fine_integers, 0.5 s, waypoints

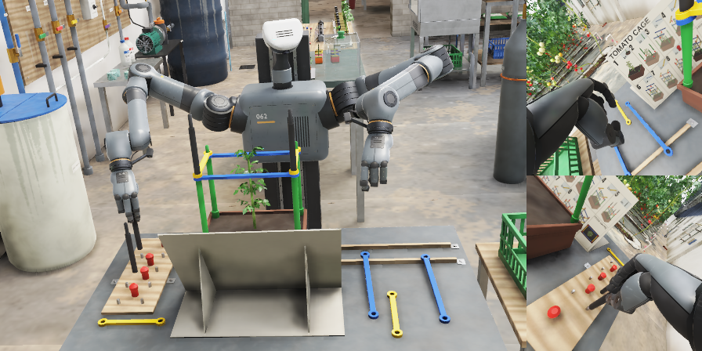R 466 -424 152, 5 2 -100, 96 28 6, 5, tips 17 34 123, 24 54 124, 6 58 124, -13 40 59. L 558 246 262, 0 0 -100, -98 18 0, 14, tips 17 -25 108, 26 -68 109, 6 -44 75, -13 -41 67. Base. Camera 1913 137 910, -91 -11 -40, -9 99 -8
46582,-42410,15157,18659,24919,778,537,1692,3436,12293,2414,5418,12407,560,5828,12411,-1328,4032,5899,55794,24584,26178,-20120,24096,-46,1402,1723,-2510,10767,2585,-6760,10881,560,-4365,7495,-1313,-4052,6655,0,0,0

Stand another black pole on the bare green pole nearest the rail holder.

46600,-41599,23950,18219,25314,804,0,1989,5542,11475,2329,4493,12047,560,4733,11907,-1327,4131,5743,55777,24599,26186,-20121,24096,-50,1430,1728,-2448,10745,2600,-6781,10935,560,-4367,7506,-1334,-4051,6610,0,0,-1
